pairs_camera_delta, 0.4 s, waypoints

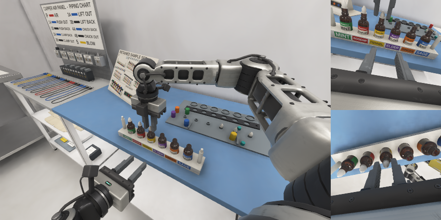R -56 62 495, 0 84 55, 86 28 -42, 24. L -92 171 428, 49 -32 81, 87 27 -41, 41. Base. Camera 422, 0 -84 -55

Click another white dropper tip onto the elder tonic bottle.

R: position x=+7 y=-16 z=-8 | L: position x=+0 y=+0 z=+0 | base forward=+0 left=+0 turn_left=+0.0
